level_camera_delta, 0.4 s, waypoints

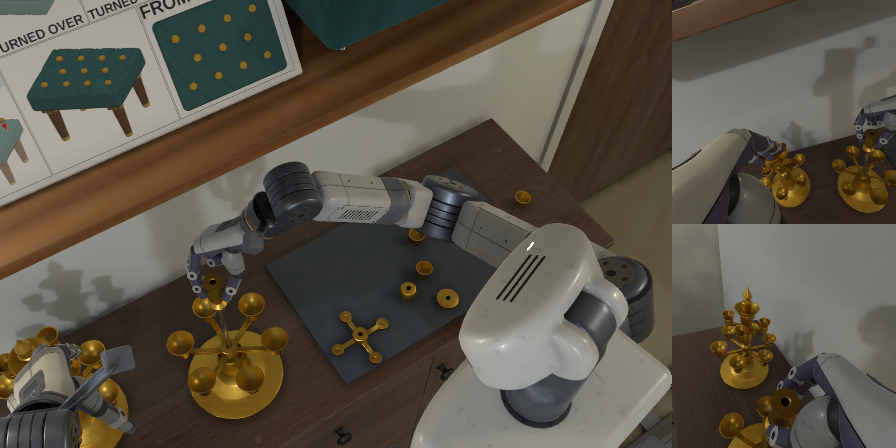R -178 1024 574, -11 91 -39, -95 2 30, 20, tips 15 28 124, 24 63 125, 6 64 125, -10 42 56, -22 42 51. L -269 830 335, 25 94 24, 68 0 -73, 96, tips 15 12 123, 21 -106 124, 4 -106 125, -13 -107 122, -28 -104 102. Base. Camera 1351, 1 83 56, 100 -1 0

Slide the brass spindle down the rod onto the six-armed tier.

R500514500500500500485t505527490i498485495m500488495r500500500l501500500 L500500500 B500500500
